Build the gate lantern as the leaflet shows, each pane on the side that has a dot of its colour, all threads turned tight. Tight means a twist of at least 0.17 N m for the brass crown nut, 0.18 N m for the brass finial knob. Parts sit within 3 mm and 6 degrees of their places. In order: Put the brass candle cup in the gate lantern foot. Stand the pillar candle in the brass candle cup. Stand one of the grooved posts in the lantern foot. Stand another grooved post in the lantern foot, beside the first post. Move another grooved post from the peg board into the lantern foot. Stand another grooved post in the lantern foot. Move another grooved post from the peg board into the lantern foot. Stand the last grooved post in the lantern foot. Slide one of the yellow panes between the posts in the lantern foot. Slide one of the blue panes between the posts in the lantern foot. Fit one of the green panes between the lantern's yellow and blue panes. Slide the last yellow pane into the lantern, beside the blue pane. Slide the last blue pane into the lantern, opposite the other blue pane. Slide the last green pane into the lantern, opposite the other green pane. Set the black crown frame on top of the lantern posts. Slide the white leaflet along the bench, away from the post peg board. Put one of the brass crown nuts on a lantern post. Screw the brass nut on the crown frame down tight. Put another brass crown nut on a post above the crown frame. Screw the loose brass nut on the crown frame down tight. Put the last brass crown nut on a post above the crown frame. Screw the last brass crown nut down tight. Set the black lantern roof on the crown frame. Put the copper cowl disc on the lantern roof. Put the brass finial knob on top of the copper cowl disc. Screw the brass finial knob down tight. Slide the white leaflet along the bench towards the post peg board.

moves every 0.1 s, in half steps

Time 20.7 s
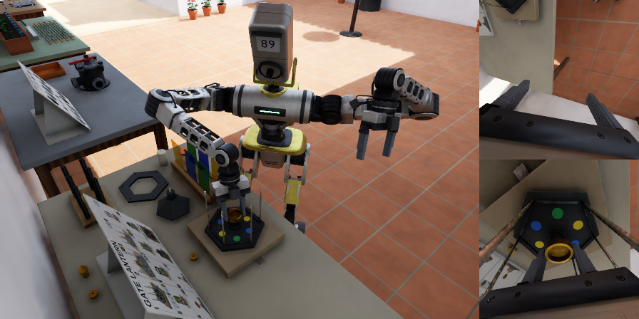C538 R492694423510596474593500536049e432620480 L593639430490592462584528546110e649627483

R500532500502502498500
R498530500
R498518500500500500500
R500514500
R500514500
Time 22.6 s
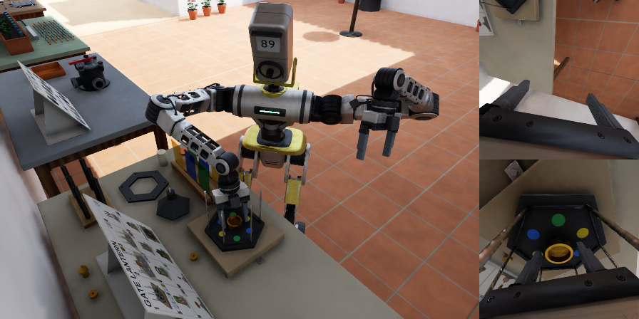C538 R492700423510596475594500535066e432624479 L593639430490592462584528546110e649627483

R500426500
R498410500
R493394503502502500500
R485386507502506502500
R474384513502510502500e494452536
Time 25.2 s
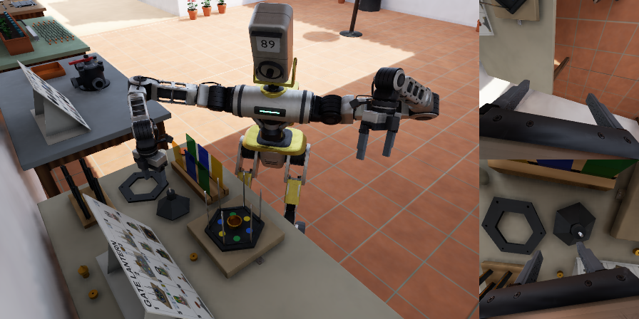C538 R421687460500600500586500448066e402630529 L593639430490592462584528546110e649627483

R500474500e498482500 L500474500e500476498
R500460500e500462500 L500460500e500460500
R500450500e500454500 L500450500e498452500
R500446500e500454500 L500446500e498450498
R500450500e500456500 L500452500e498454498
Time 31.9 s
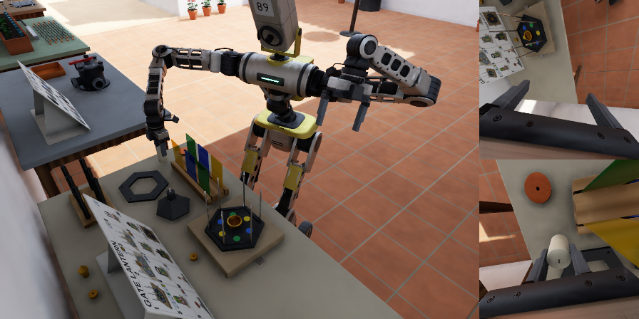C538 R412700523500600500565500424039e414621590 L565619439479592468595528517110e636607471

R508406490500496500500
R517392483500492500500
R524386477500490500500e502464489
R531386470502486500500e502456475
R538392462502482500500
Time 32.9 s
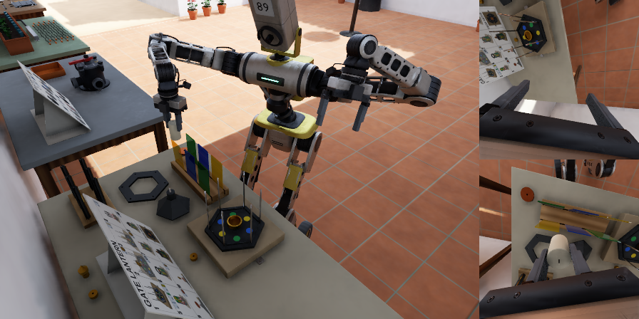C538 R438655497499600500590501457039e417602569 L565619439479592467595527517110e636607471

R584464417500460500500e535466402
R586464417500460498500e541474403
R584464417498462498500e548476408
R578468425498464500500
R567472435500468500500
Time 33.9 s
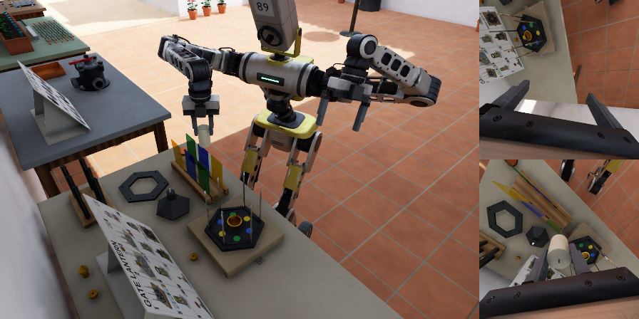C538 R467643469499600500600501502039e436594534 L565619439479592467595528517110e636607471

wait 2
R500500500
B503500504
B509500516
B518501533
R502502498 L502502498 B526501549
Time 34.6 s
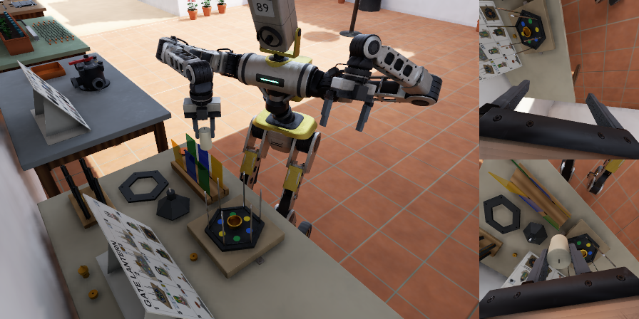C538 R469643463500600499600501507039e435594526 L569619438480592466594528521110e638607473

R504500497502498500500 B532502560
R502500498 L502500500 B535502566
B535502566
B532502560
B527501550
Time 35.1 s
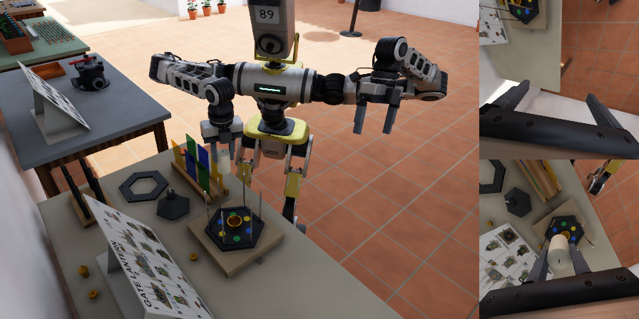C538 R486643432500600501595500531039e439594486 L589619431489592463586528542110e648608482

B519501536
L498500500 B510500519
R498498502
R496498503498502498500
L498498500
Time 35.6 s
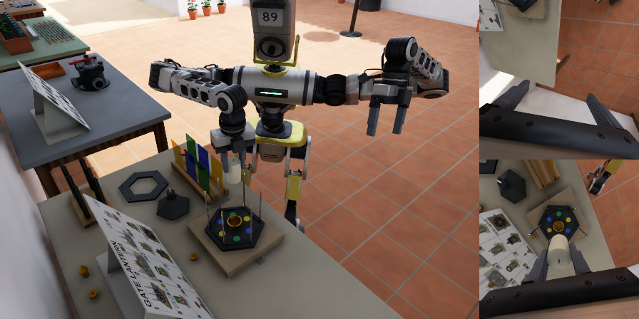C538 R492643424500600500593500537039e441594475 L595619430491592462583528548110e650608485

R500500500500500500500
hold
hold
R500502500
R500520500
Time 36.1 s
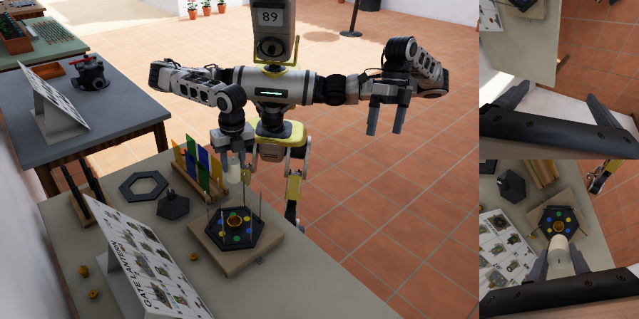C538 R492643424500600500593500537039e441594475 L595619430491592462583528548110e650607485

R500542500
R498564500
R498580500
R500594500
R500602500e494542489
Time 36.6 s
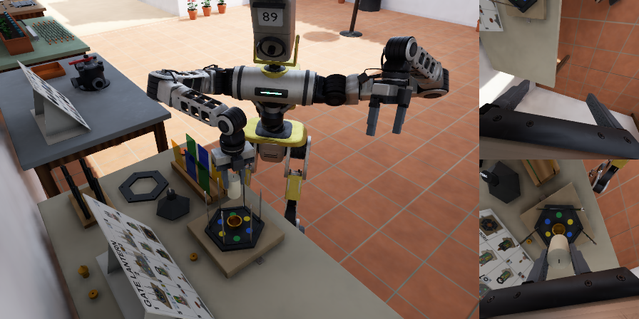C538 R492661424500600500593500537039e438603472 L595619430491592462583528548110e650607485

R498598500e496538491
R498584500
R500566500
R500548500
R500524500
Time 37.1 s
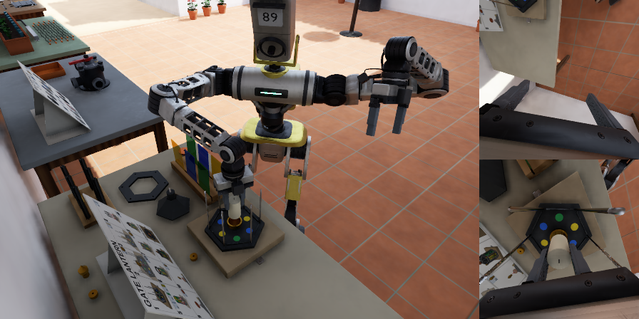C538 R491682424500600500593500537039e438612470 L595619430491592462583528548110e650607485

R500506500
hold
hold
R500512500
R500526500502500500500
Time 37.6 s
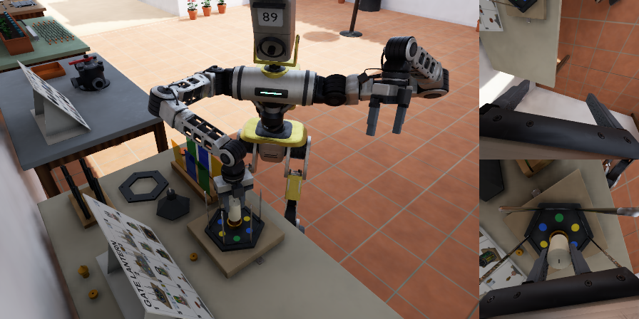C538 R491685424500600500593500537039e438613470 L595619430491592462583528548110e650607485

R500526500
R500518498
R500514500
R500516500
R500514500
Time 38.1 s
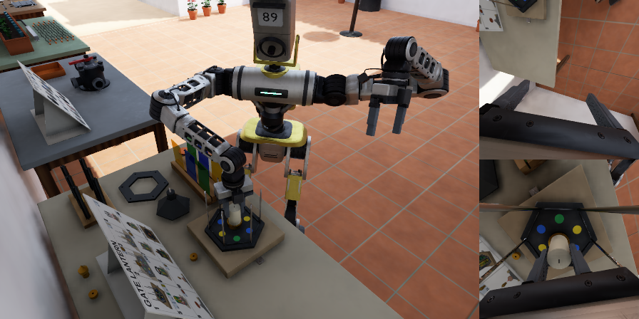C538 R491690424500600501593500537039e438616469 L595619430491592462583528548110e650607485

R500510500
R500506500
hold
hold
R500502500500500500519
hold
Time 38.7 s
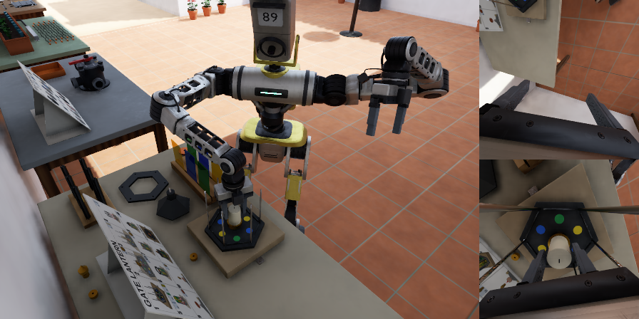C538 R491691424500600500593500537050e438617469 L595619430491592462583528548110e650607485

hold
hold
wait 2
R500476500
R500452500
R498430500500502500500
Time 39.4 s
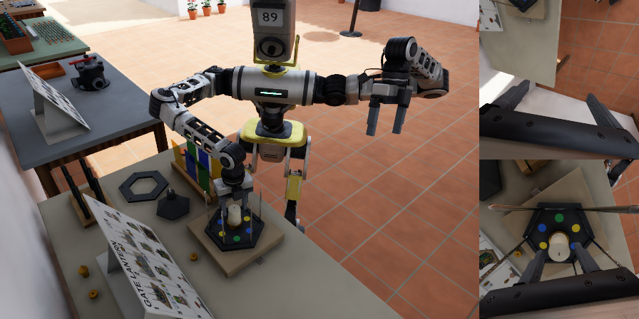C538 R491685424500600501593500537058e438614469 L595619430491592462583528548110e650607485

R492418501
R480400504500506500500e486446521
R465394509500510500500
R440410515500518500500
R414436520502526500500
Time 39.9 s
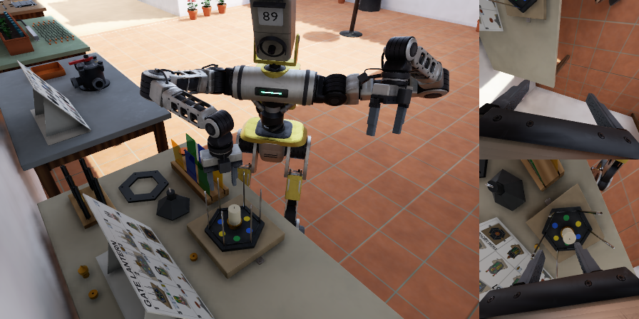C538 R481660426500600500596500526058e432602476 L595619430491592462583528548110e650607485

R395468524502532500500
R385496527500536500500e433502565
R381512528500536500500e437506569
R383514528500536500500e443516567
R383516528500536502500e449524564
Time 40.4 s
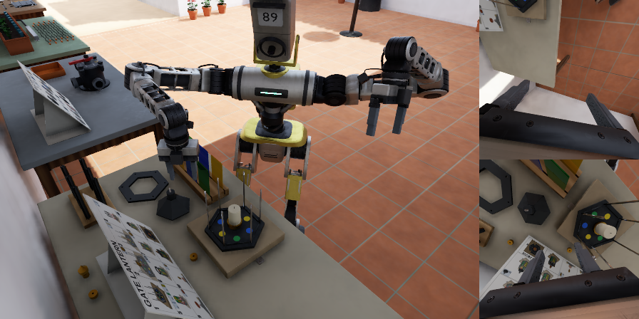C538 R453659433501600500600499497058e415603494 L595619430491592462583528548110e650608485

R381516528500536502500e457520563
R381516526502536500500
R381514526500536500500
R383514528500536502500
R383514528500536502500
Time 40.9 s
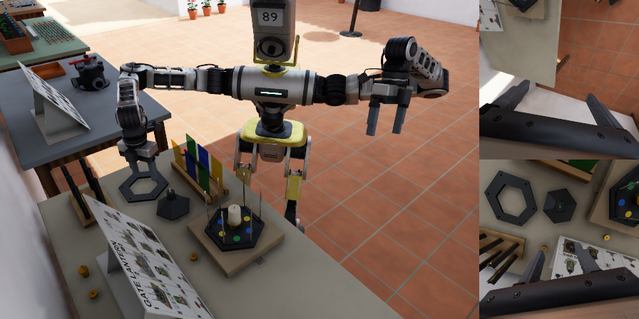C538 R418664441501600500592499460058e405610511 L595619430491592462583528548110e650607485

R383516526500536500500
R381516526500536500500e489510530
R381514528500536502500
R385512527500536502500
R395514526500532502500
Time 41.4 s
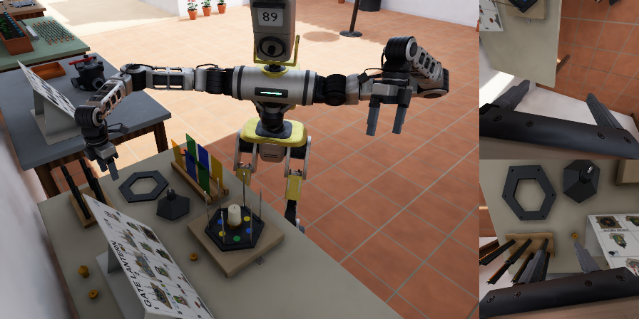C538 R389667448501600500576499434058e402613519 L595619430491592462583528548110e650607485

R406514521500528502500
R428510516500522502500
R449506510500516500500
R472502505
R490500502500502502500
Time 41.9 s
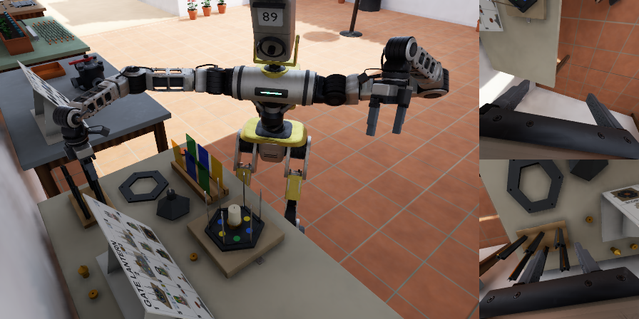C538 R372670452501600500562499422058e402615517 L595619430491592462583528548110e650607485

hold
hold
R502520498500500500488
R502542498
R500556500
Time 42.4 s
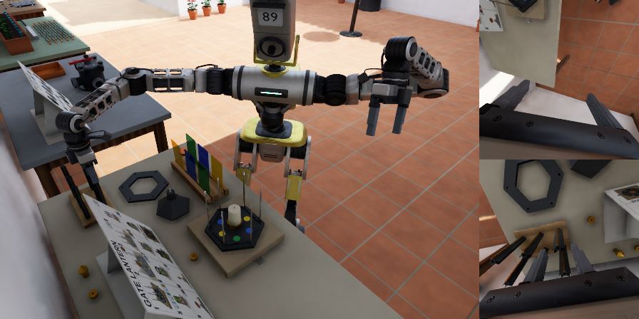C538 R372675451500600501562500422046e402616517 L595619430491592462583528548110e650607485

R498558500498500500500
R500550500
R500538500
R500520500
hold
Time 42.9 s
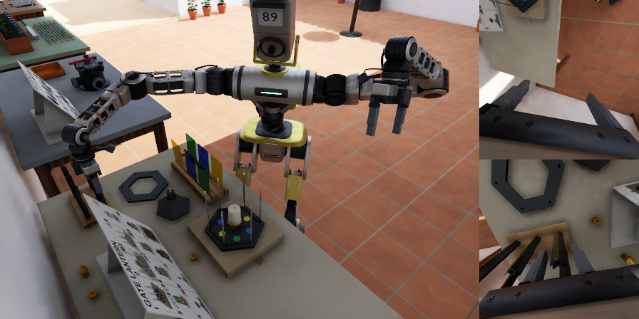C538 R372685451500600500562500422046e401620517 L595619430491592462583528548110e650607485

hold
hold
hold
R500500500500500500460
R500500500500500500460
R500500500500500500460
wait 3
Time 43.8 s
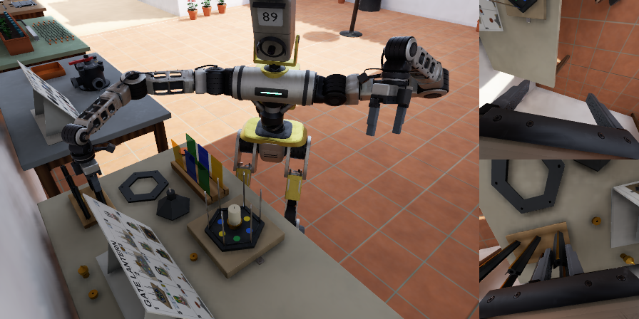C538 R372685451500600500562500422025e401620517 L595619430491592462583528548110e650607485

R500476500
R500450500e500480502
R506428499500502500500e500474502
R519420494500506500500e503470506
R554426482500518500500e503476504
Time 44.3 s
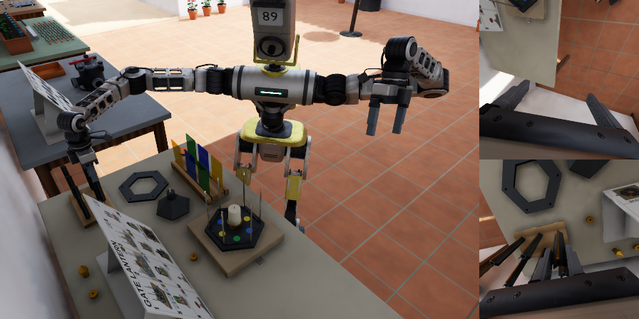C538 R373672451500600499561500421025e402615518 L595619430491592462583528548110e650607485

R586436470500530500500e504480497
R603446465500536500500e506476489
R609450463502538500500e511474482
R611452463502538500500e515472471
R611452463500538498500e518470464
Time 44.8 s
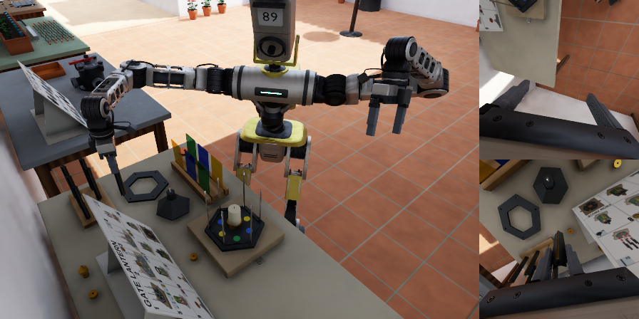C538 R400657442499600500533500406025e404608514 L595619430491592462583528548110e650607485

R611452463500538498500e521468461
R611452463500538500500e526466456
R611454463500540500500e533464449
R611454463500540498500e539462448
R609452463500538498500e545460449
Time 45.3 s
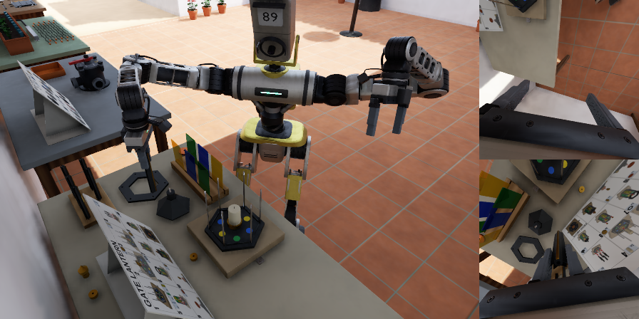C538 R430644432499600500497500400025e412599501 L595619430491592462583528548110e650607485

R609452463500538500500
R609452463500538500500
R611454463498538500500
R611458463498540500500
R613464463500540500500
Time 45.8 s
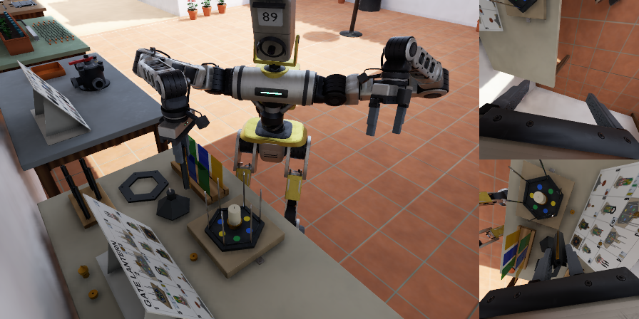C538 R457632423499600500466500406025e429589486 L595619430491592462583527548110e650607485

R615472460500540498500e592472450
R617478460498540500500
R617480460498540500500
R617484462500540500500
R605496464500536500500
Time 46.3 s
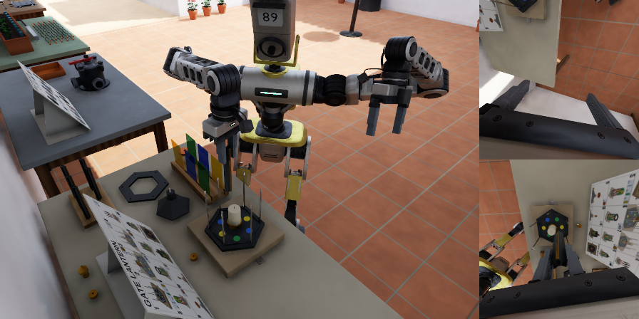C538 R492625412499600501431500428025e457585473 L595619430491592462583528548110e650607485

R588510471498530500500
R552530482498518498500
R519540492
R500528498
R498508500500500500500
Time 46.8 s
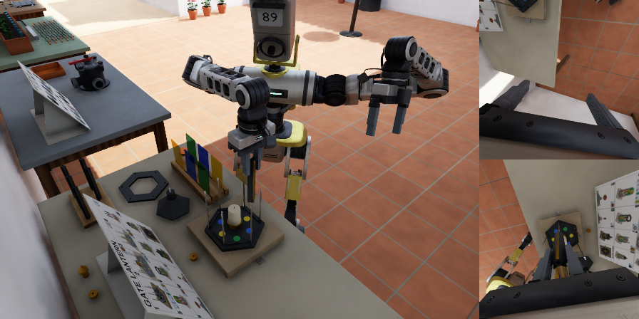C538 R504631408500600500421500439025e468589469 L595619430491592462583528548110e650607485

hold
hold
R498508500
R498516500
R498518500
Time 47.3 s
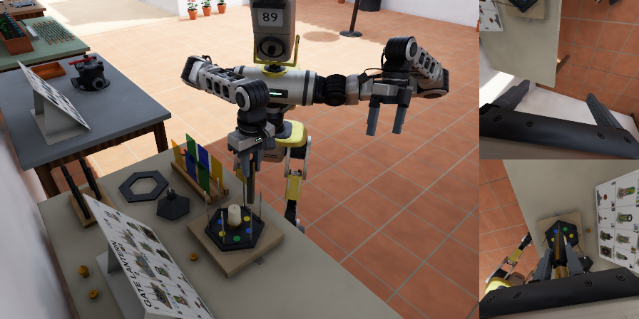C538 R504633408500600500421500439025e467590469 L595619430491592462583528548110e650607485

R498514500
R500512500
R500512500
hold
hold
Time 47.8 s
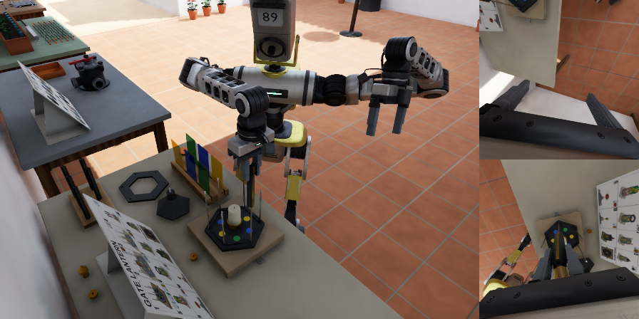C538 R504636408500600500421500439025e466591468 L595619430491592462583528548110e650607485

hold
R495502497502500498500
R491504494503500495500
R493508495
R495510497500500500500
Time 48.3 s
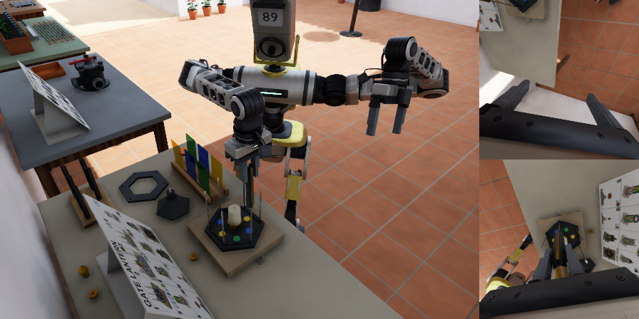C538 R503637407502600502421503439025e465592468 L595619430491592462583528548110e650607485

R498512498
R498514498
hold
hold
hold
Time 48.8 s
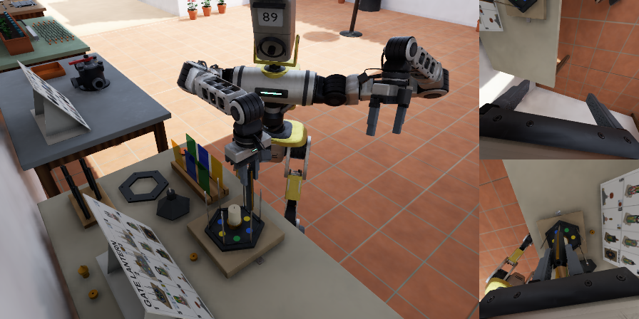C538 R503640407503600502421504439025e464593467 L595619430491592462583528548110e650607485

R500510500497500505500
R505522503
R502538502497500505500
R502552502
R500566500e491516494
